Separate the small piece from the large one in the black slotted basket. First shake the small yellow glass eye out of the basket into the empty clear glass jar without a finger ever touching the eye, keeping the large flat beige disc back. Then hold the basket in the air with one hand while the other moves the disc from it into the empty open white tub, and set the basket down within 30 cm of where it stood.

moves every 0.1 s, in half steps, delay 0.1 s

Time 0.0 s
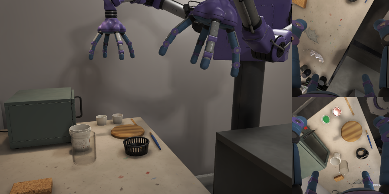C512 R459511564500600500550500414195t500390679i609500679m500609679r391500679 L540509437471596500506502600196t500610679i610500679m500390679r390500679

hold
Ri503500499r497500499
Ri513500494r487500494
Ri523500489r477500489
Ri526500486r474500486
Ri521500486r479500486
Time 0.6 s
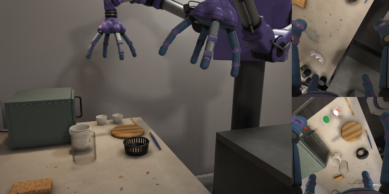C512 R459511564500600500550500414195t500390679i627500671m500609679r373500671 L540509437471596500506502600196t500610679i610500679m500390679r390500679

Ri514500489r486500489
Ri505500495r495500495
Ri508500493r492500493
Rt500501500i506500495m500499500r494500495 Lt500499500i499500500m500501500r501500500
R503510496496504497500t500512500m500488500 Lt500488500i488500500m500512500r512500500
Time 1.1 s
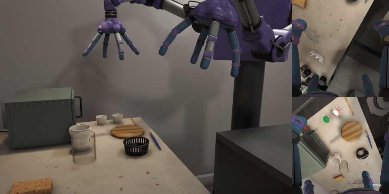C512 R459511564500600500550500414195t500390679i641500662m500609679r359500662 L540509437471596500506502600196t500610679i610500679m500390679r390500679

R507526492491508496500 Li488500500m500512500r512500500
R510546485486514494500t500510500m500489500 Lt500490500i489500500m500511500r511500500
R517560477481518490500t500506499m500490499 Lt500494500i489500500m500511500r511500500
R521568471480520488500t500505500m500489500 Lt500495500i489500500m500511500r511500500
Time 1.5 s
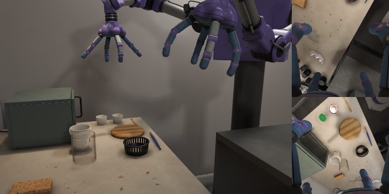C512 R460516562503600494545493411175t500403679i646500658m500597679r354500658 L540509437471596500506502600175t500598679i597500679m500403679r403500679

R520568469480520488500t500506500m500489500 Lt500495500i489500500m500511500r511500500
R521566471483518489500t500507500m500488500 Lt500493500i489500500m500511500r511500500
R520564474485518490500t500508500m500489500 Lt500492500i489500500m500511500r511500500
R517556480490516490500t500508500m500489500 Lt500492500i489500500m500511500r511500500
